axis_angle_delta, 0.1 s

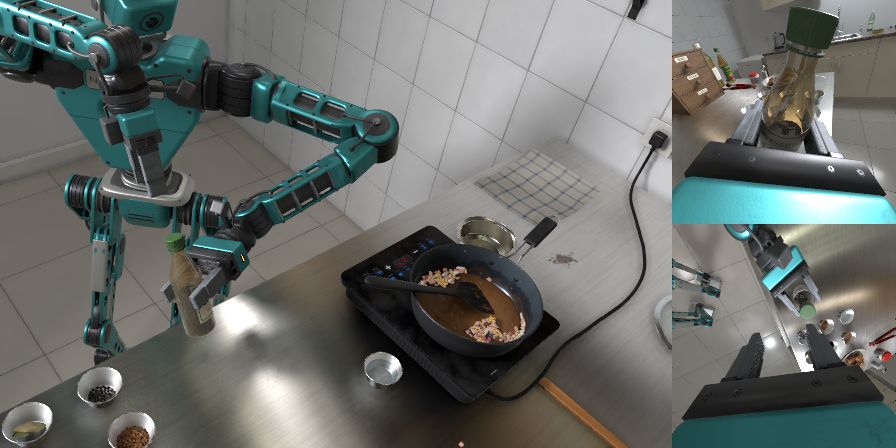R 430 146 1186, 18 25 -95, 79 54 30, 60. L 517 218 1026, 91 -39 -10, -40 -84 -36, 54. Camera 1230 404 1838, -76 4 -65, -6 99 14

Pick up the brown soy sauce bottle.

right position: 2.4 2.3 -1.0; rotation: 0.43 0.03 -0.90 10.0
left position: -0.1 0.0 0.1; rotation: 0.76 -0.30 -0.57 1.0; gripper: 4.9
